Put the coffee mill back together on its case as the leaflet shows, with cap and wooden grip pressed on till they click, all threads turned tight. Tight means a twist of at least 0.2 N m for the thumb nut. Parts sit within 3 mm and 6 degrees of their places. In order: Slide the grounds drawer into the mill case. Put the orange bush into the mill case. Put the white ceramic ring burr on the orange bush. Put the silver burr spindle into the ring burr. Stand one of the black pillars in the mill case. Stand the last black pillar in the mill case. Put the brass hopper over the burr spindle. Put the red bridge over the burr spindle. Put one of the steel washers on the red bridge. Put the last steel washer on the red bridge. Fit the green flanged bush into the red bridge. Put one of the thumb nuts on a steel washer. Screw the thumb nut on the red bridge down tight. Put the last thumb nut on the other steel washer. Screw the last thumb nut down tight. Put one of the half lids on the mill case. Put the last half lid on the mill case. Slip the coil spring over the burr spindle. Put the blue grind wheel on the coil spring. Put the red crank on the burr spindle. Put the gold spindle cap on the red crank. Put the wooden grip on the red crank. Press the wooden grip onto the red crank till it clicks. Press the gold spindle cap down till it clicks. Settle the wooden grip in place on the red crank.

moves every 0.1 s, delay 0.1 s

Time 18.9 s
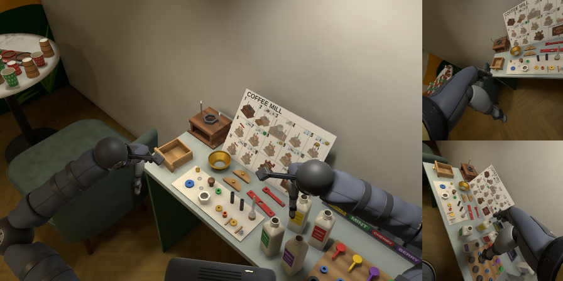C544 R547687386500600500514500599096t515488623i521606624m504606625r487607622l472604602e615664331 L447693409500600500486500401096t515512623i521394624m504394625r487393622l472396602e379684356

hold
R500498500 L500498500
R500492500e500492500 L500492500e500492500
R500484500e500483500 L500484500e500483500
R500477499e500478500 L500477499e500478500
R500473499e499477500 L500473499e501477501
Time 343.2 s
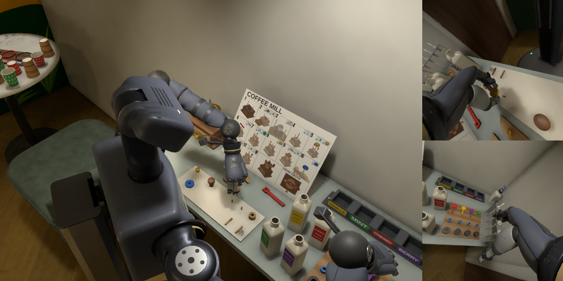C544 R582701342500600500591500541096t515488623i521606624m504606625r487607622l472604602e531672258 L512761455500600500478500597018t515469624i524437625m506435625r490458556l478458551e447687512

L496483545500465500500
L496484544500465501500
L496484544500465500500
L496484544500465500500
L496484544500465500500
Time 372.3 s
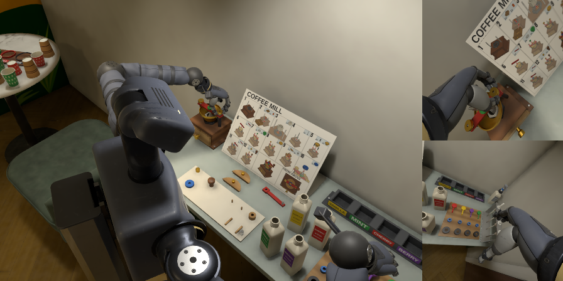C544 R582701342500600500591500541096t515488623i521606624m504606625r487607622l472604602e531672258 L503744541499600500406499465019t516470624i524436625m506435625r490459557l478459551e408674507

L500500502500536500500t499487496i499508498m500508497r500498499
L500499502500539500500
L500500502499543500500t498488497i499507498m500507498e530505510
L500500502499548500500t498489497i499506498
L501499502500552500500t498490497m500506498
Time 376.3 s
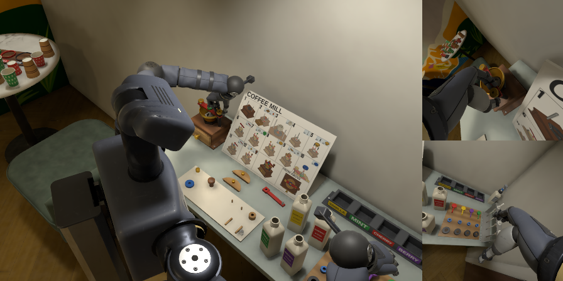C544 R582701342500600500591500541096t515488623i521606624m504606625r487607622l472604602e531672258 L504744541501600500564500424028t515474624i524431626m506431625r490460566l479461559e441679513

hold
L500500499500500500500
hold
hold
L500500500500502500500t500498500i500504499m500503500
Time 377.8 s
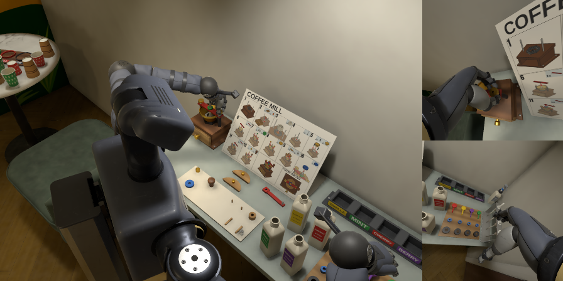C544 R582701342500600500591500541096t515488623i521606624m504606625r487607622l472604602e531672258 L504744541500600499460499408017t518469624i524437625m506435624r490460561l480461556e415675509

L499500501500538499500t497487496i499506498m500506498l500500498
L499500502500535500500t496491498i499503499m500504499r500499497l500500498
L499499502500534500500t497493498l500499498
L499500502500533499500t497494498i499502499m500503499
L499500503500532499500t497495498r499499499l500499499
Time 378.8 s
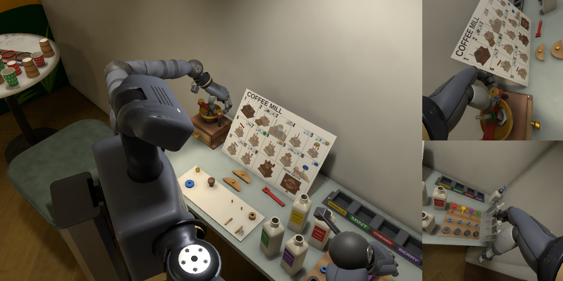C544 R582701342500600500591500541096t515488623i521606624m504606625r487607622l472604602e531672258 L503744541499600500402499520019t516469624i524436625m507435625r490458556l478459551e415675509

L501499503500552500500t497492498
L502500502500553500500t496493498i499505498
L502500502500554500500t496494498m499505498e564506503
L502499502500553500500t496495498i499504499
L502498502499538501500t497494498
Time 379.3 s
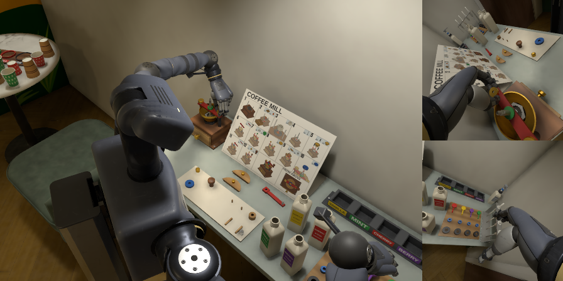C544 R582701342500600500591500541096t515488623i521606624m504606625r487607622l472604602e531672258 L503744541501600500459500591019t515469624i524437625m506435625r490458556l478459551e441679513

L502499501499517501500t497492498i499505499m500507498
Lt498491497i499506498
hold
Lt498492498i499505499
L502499500500494500500t499497499i500502500m500503499
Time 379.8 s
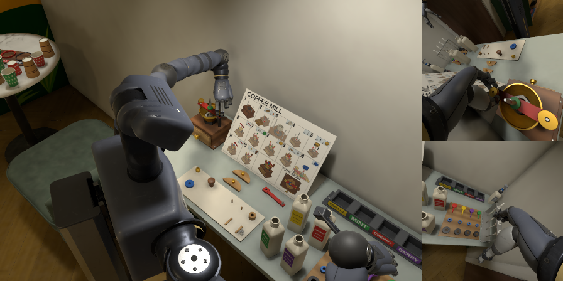C544 R582701342500600500591500541096t515488623i521606624m504606625r487607622l472604602e531672258 L503744542500600500492500600018t515469624i524437625m506434625r490458556l478459551e453680512

L502499500500486500500t500501500i500499500m500499500
L501500500500472500500t500502500i500498500m500498500
L501500500500456500500t500502500i500497500m500497500
L500499500500447500500m500498500
L499498500500445499500t500501500
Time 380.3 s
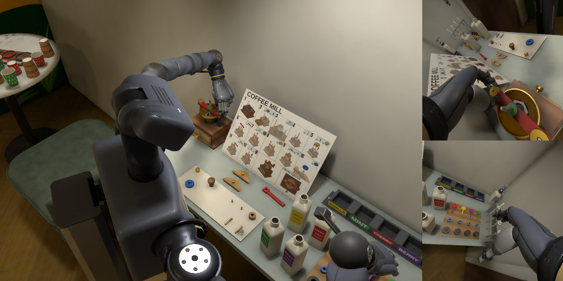C544 R582701342500600500591500541096t515488623i521606624m504606625r487607622l472604602e531672258 L503744542499600500454500589023t515471624i524434626m506432625r490458556l478459551e441680513

L500499499500447499500m500501500
L500499498500449499500
L501499499500454499500
L501499499500460499500t500502500i499499500r500500503l500501502
L501500499500465499500r500501504l500502505
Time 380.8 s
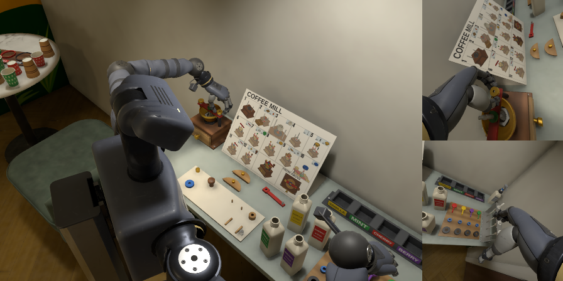C544 R582701342500600500591500541096t515488623i521606624m504606625r487607622l472604602e531672258 L503744542499600500401499515025t515472624i524433626m506432625r490458556l478459551e415675509

L500500499500467499500r500501503
L500499499499467500500t500501501r500503504
L500499499499467500500r500502504l500500503
L501500500500467500500l501500502
L501501500500465500500r500500502
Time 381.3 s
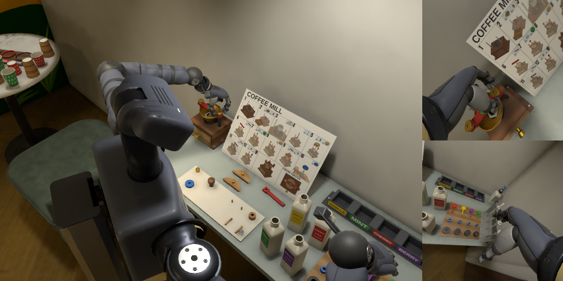C544 R582701342500600500591500541096t515488623i521606624m504606625r487607622l472604602e531672258 L503744541500600499411499455028t515474624i523432626m506432625r490461562l478461557e408673507

L501500501500462500500r500500502l501500502
L501499501501459500500
L501499501500453500500e527506509
Re499498499 L501500500500448500500r500499501e538505511
L501501501500445501500
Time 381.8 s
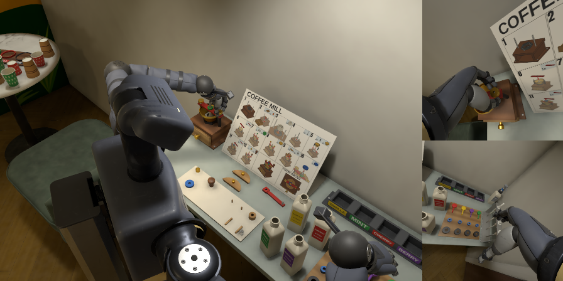C544 R582701342500600500591500541096t515488623i521606624m504606625r487607622l472604602e531672258 L503744541500600499464499407028t515474625i523432626m506432625r490461565l479461559e416675509

L501500501500444501500
L500501501500444501500e549508505
L500500500500449501500
L500499500500468501500
L499500499499487501500
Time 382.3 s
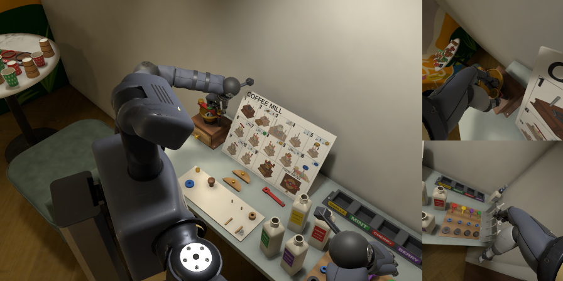C544 R582701342500600500591500541096t515488623i521606624m504606625r487607622l472604602e531672258 L504744542501600501558500418027t515474625i523432626m506432625r490460566l479461560e439679513

hold
hold
L500500500500503500500t500496500i500505500m500504500
L501501500500506500500t501493498i500504499m500503499
L500501500500514500500t500497500i500503500m500503500
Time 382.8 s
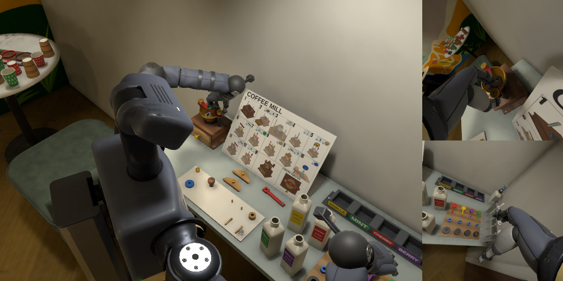C544 R582701342500600500591500541096t515488623i521606624m504606625r487607622l472604602e531672258 L504744541500600500566500425026t515474625i523432626m506433625r490460566l479461560e442680513

L499500500500525500500t501494498i500502499m500502499
L499500500500538500500t501489497i500505499m500506498r500500497l500500497
L499500500500548500500t501481494i499508497m500508496
L498500500500552500500t499483495i499507498m500508497r500500497l501500497
L498500500500553499500r500500497l501499498
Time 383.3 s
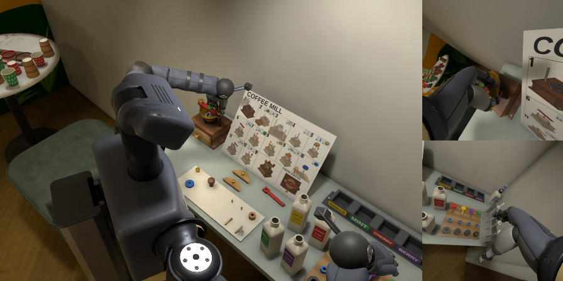C544 R582701342500600500591500541096t515488623i521606624m504606625r487607622l472604602e531672258 L504744541500600500517500402018t517470624i524438625m506436625r490460564l479461557e429678512

L498499501500553499500i499505499r500500497l501499498
L498499501500551499500t498486496i499504499m500507498r500500497l500500498
L498500501500545500500t498488496m500506498r500500497l500500498
L499500502500538499500t497490497i499504499m500506498l500500498e485498494
L499500502500535499500t497492497i500503499m500505498r500499497l500499498
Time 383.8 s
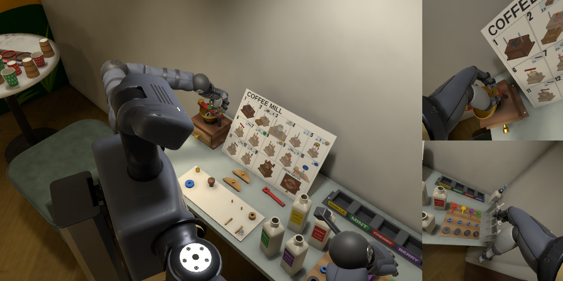C544 R582701342500600500591500541096t515488623i521606624m504606625r487607622l472604602e531672258 L503744541499600500432499427018t517469624i523437625m506435625r490460560l479460554e411673508

L499499502500534499500t497492498l500499498
L499500503500533500500i500502499
L499500503500532500500r499499499l500499499
L500500503500533499500
L500500503500536499500t497491497i499504499r499498499
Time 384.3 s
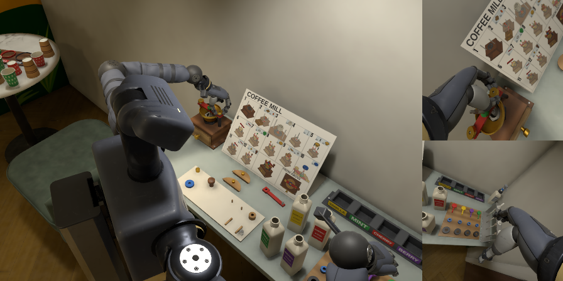C544 R582701342500600500591500541096t515488623i521606624m504606625r487607622l472604602e531672258 L503744541499600500402499480019t516470624i524437625m507435625r490459557l478459551e410674507

L500499503500538499500t497490497
L501499503499542500500e532505510
L501500502499548500500i499505499
L501499502500553500500m499506498
L501500502500554500500e560508507
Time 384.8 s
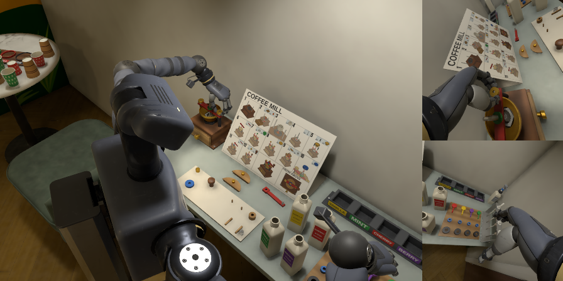C544 R582701342500600500591500541096t515488623i521606624m504606625r487607622l472604602e531672258 L503744541500600500415500552019t515469624i524436625m507435625r490457556l478458551e424677511

L502500502500554500500
L502499501500553500500
L501499501499538501500t499493498
L501499501499517501500
L501499500m500505498
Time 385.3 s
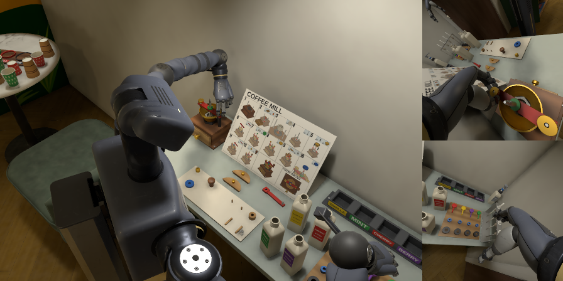C544 R582701342500600500591500541096t515488623i521606624m504606625r487607622l472604602e531672258 L503744542500600500488500599018t515469624i524435625m506435625r490457556l478458551e452680512

hold
Lt499494498
L501499500500495500500t499497499i500502499m500502499
L501500500500487500500t500501500i500499500m500499500
L500500501500472500500t500501500i500498500m500498500
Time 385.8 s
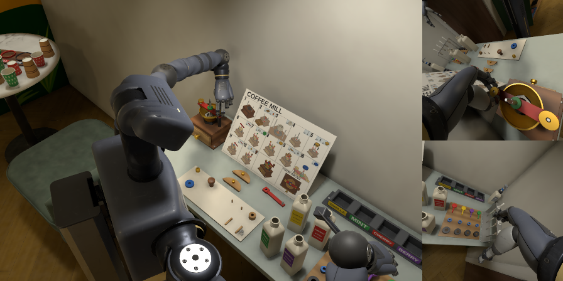C544 R582701342500600500591500541096t515488623i521606624m504606625r487607622l472604602e531672258 L503744542500600500489500599019t515469624i524436625m506435625r490457556l478458551e452681512

L500500500500456500500t500503500i500497500m500497500e452492504
L499500500500447500500t500502500
L499499499500445499500m500499500
L499499498500447499500
L499499498500450499500t500501500r500501501l500501501
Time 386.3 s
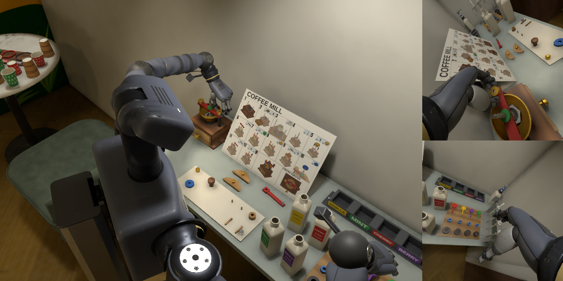C544 R582701342500600500591500541096t515488623i521606624m504606625r487607622l472604602e531672258 L503744542499600500423499564025t515472624i524432625m506432625r490457556l478458551e429677512

L500500499500454499500t500502500r500501502l500500503
L501500499500460499500i499500500r500502506l501502505
L500500499500465500500r500501504l500501503
L500500499500467500500r500502504l501502505
L500500499500467499500r500502503
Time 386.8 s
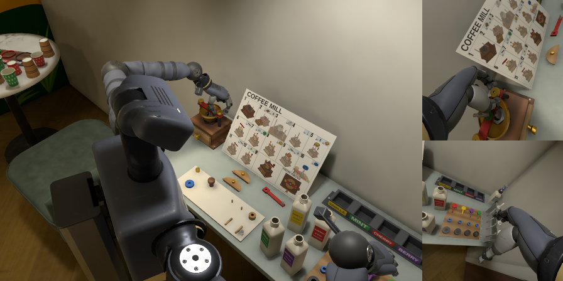C544 R582701342500600500591500541096t515488623i521606624m504606625r487607622l472604602e531672258 L503744542499600500401499489027t515474624i524432625m506432625r490459561l478460555e411674508

L501499499500467499500r500501503
L501499500500468500500l500500502
L501500500499465500500r500499502
L501501501500461500500
L501500501500459500500
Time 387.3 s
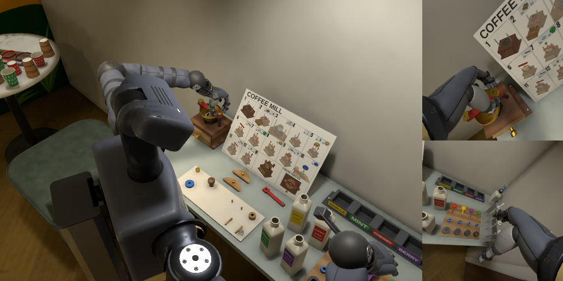C544 R582701342500600500591500541096t515488623i521606624m504606625r487607622l472604602e531672258 L503744541500600499425499434027t515474624i523432625m506432625r490461565l478461560e409674507

L501499501500453500500
L500500501500448501500r500500501e538505511
L500500501500445501500
L501500501500444501500
L501501500500445501500e550508505
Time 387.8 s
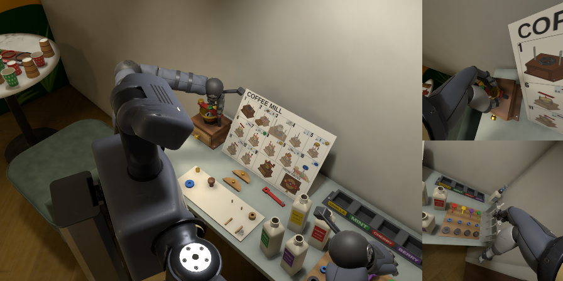C544 R582701342500600500591500541096t515488623i521606624m504606625r487607622l472604602e531671258 L504744542501600500503500400027t515474624i523432625m506432625r490460566l478461560e425676511

L500500500500449501500
L500499500500467501500
L499501499499487501500
hold
hold
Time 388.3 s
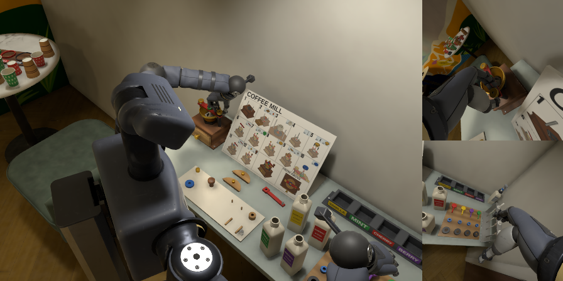C544 R582701342500600500591500541096t515488623i521606624m504606625r487607622l472604602e531671258 L504744541500600500567500425027t515474624i523432625m506432625r490460566l478461560e442680513

L500500500500502500500t500498500i500503500m501503500
L501500500500506500500t500497500i500504500m501504500
L500500500500515500500
L499500500500525500500t501498500i500501500m500501500
L499499500500537500500t501491498i500503499m499504498r500499498l501500498
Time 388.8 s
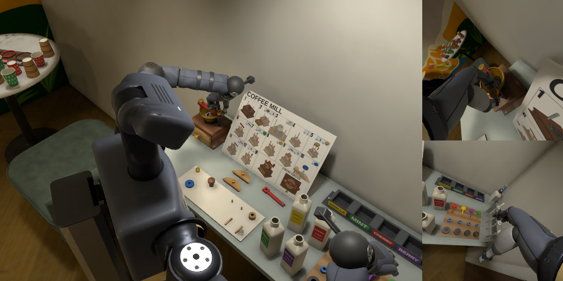C544 R582701342500600500591500541096t515488623i521606624m504606625r487607622l472604602e531671258 L504744541500600500558500419022t515472624i523436625m507435625r490460566l478461560e440679513

L499500500500547500500t501490498r500500497
L499500499500552500500t500490497i499503499m500504498r500500497l501499497
L498500500500553499500t499489497i499503499m500505499r500500497
L498500500500553499500t498487496i499504499m500506498r500500497l501500497
L499499501500551499500t498485495i499506498m500508497r500500497l500500498
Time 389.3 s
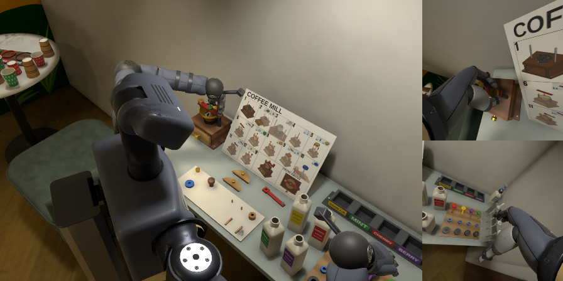C544 R582701342500600500591500541096t515488623i521606624m504606625r487607622l472604602e531671258 L504744541499600500479499402019t517470624i523437624m506436624r490460563l479460557e420676510

L499500501500545499500t498483495i499507498r500500497l500500498e476497492
L499500502500538499500t498482494i499509497m500510496r500499497l500500498
L499499502500535500500t497483494i499508498m500510497l500499498
L499500503500533500500t497484495i499507498m500509497r500499498l500499498
L499500503500532499500t497485495i499506498r500499498l500499498
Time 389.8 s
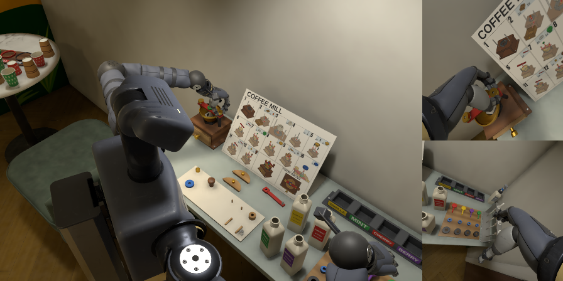C544 R582701342500600500591500541096t515488623i521606624m504606625r487607622l472604602e531673258 L503744541499600500415499447017t517469624i523438624m506436625r490459559l479460553e409674507

L499500503499532499500t496486496i500505499m500507498
L499500503499534500500t496488496i500504499m500506498r500499499l500499499
L500500503500536500500t495490497i500503499r499499499l500499499
L500500503500538499500t495493498i499503499m499505498e522504508
L500500503499542499500i499502499r499499499
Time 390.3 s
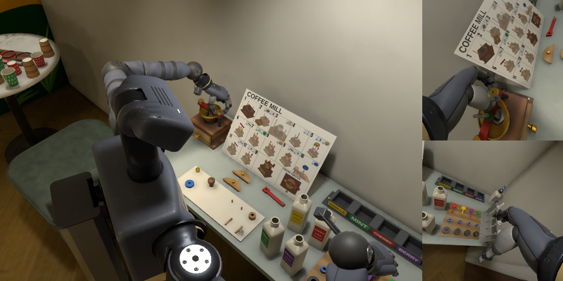C544 R582701342500600500591500541096t515488623i521606624m504606625r487607622l472604602e531672258 L503744541499600500400499506018t516470624i524438625m507436625r490458556l478458551e413675508

L501500504499548500500t496494498e544505511
L502500504500552500500t496493498r500499500
L502499504500554500500t496492498i499503500m500506498
L502500502499554501500t498489497i499507499m500507498
L501500501500553501500t499490497i499509498
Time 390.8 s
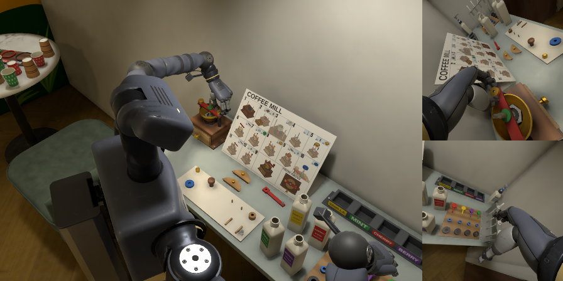C544 R582701342500600500591500541096t515488623i521606624m504606625r487607622l472604602e531672258 L503744542500600501441500581019t513469623i524435625m506436625r490457556l478458551e436678513

L501499500500538500500t499492498i499508498
L501499500499517501500t499494498i499506498m500505498
Lt499495499i499504499
L500500501t500496499m500504499
Lt500496499i499505499
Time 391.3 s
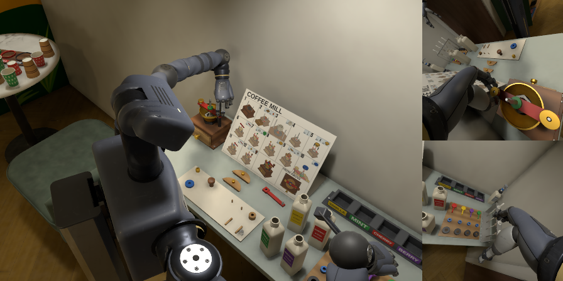C544 R582701342500600500591500541096t515488623i521606624m504606625r487607622l472604602e531672258 L503744542500600500492500600019t513469624i524436625m506436625r490457556l478458551e454681512

Lt500497499i499505499m500504499
L500500501500494500500t500499499i499502499m500502499
L500500501500486500500t499500500i500499500m500499500
L500500501500471500500t500501500i500498500m500498500e468494503
L500501500500456500500t500503500i500497500m500497500
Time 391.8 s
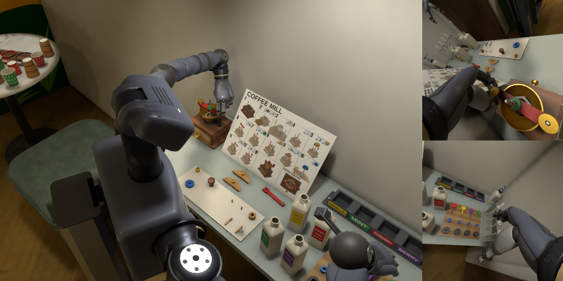C544 R582701342500600500591500541096t515488623i521606624m504606625r487607622l472604602e531672258 L503744542500600500483500599021t513470623i524434625m506434626r490457556l478458551e451681512

L499500500500447500500
L499499499499445499500
L500498498499446499500
L500499498500449499500r500501501l500500501
L501499499500453499500t501501501r500502503l501502503
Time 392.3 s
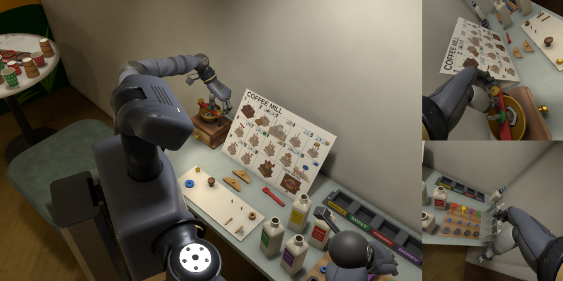C544 R582701342500600500591500541096t515488623i521606624m504606625r487607622l472604602e531672258 L503744542499600500412499548026t513473623i524431626m506432626r490457556l478458551e423677511

L501499499500460499500t502501501r500501503l501503504
L501500499500465499500t502501501r500501506l500501503
L500500499499467499500t501501500l500500502
L500499499499467500500r500500503l500500502
L501499499500467500500r500500502
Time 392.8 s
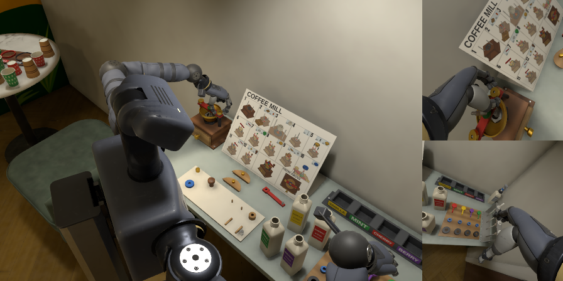C544 R582701342500600500591500541096t515488623i521606624m504606625r487607622l472604602e531672258 L503744542500600500403500477028t515474624i524431626m506432626r490459562l478460555e410674507

L501500499500467500500r500500502l500500502
L500500500500465500500r500500502l501500502
L501500501500462500500
L501500501500459500500r500501501l501500501
L501500501500453500500r500501501l500500501
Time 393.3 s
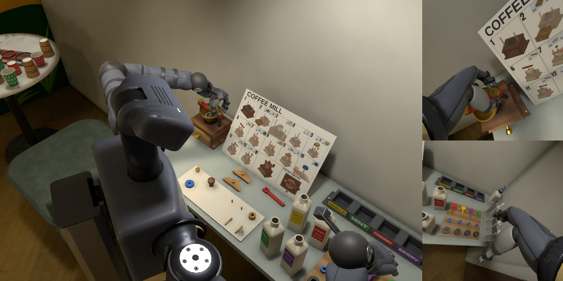C544 R582701342500600500591500541096t515488623i521606624m504606625r487607622l472604602e531672258 L503744541500600499435499424028t515475624i524431626m506432626r490459565l478460558e411674508

Re500501500 L501500501501448500500e538505511
L501500501500445501500
L501498502500444501500
L500501500500445501500l501501501
L500501500500449501500e545507502
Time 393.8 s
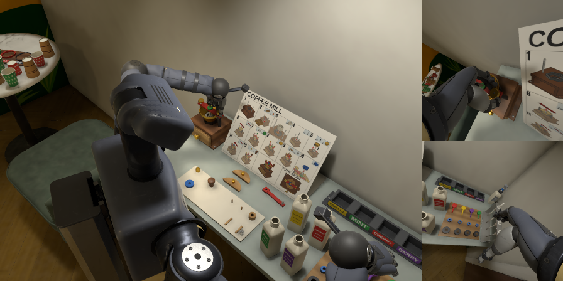C544 R582701342500600500591500541096t515488623i521606624m504606625r487607622l472604602e531672258 L504744542501600500523500403028t515475624i524431626m506431626r490460566l478460559e430677512

Re499498500 L500501499499467501500
L500499499499487501500
hold
hold
L500500500500502500500t500496500i500505500m500505499
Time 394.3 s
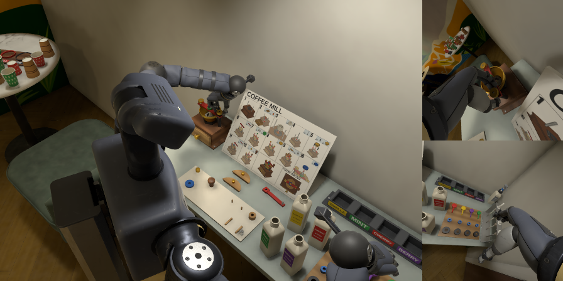C544 R582701342500600500591500541096t515488623i521606624m504606625r487607622l472604602e531672258 L504744541500600500567500426028t515475624i524431626m506432626r490460566l479461560e443679513

L501500501500506500500
L500500500500515500500t501498500i499502500m500502500
L499500500500525500500t501492498i499503499m500504499r500500498l500499498
L499500500500537500500t501489497i499504498m500505498r500500497l500500497
L499500500500547499500t500492498i500503499m500504498l501500497
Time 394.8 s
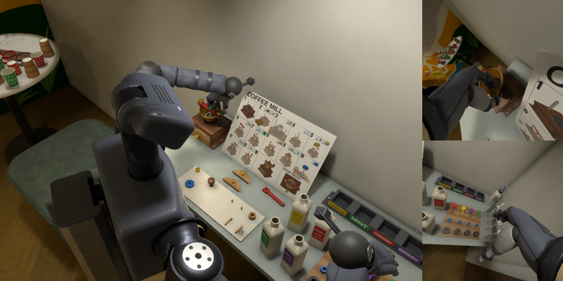C544 R582701342500600500591500541096t515488623i521606624m504606625r487607622l472604602e531672258 L504744541500600500549500413021t515472624i523436625m506435625r490460566l479461559e438678513

L499500500500552499500t499492498m500504498r500500497l501500497
L499499500500554500500t499490497i500502499m500504498r500500497
L499500500500553500500t499488496i499503499m500505498l500500498
L499500501500551499500t499486496i499505499m500507498r500500497l500500498
L499499501500544499500t499483494i499506498m500508497l500500498
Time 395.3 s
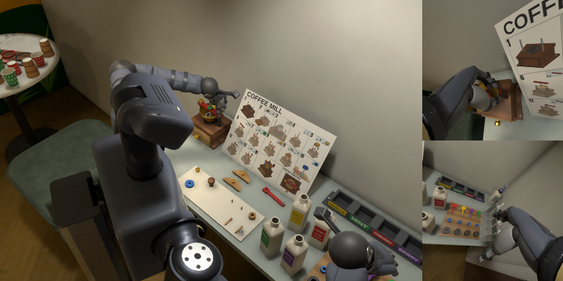C544 R582701342500600500591500541096t515488623i521606624m504606625r487607622l472604602e531672258 L504744541499600500460499408018t517470624i524437624m506436625r490460561l479461555e416674509

L499499502500537499500i499507498m500509497r500499497l500499498
L499500502500534499500t498484495l500499498
L499499503500533499500r500499498
L499499503500532499500t497485496i499506499r500499499l500499499
L500499503500531499500t497486496i499505499m499508497r500499499
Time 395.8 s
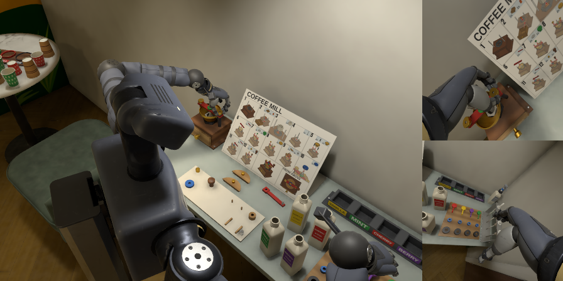C544 R582701342500600500591500541096t515488623i521606624m504606625r487607622l472604602e531672258 L503744541499600500410499457017t517469623i523438624m506436625r490459557l478460552e409673507

L500500503499532500500t496488497m499507498l500499499
L500500504499534500500t496490497i500503499m500505498r499499499
L500500504500537499500t495492497r499499499
L501500503500541499500t495493498i500502499m500504499r500498499e529505509
L501500503500548500500t495494498
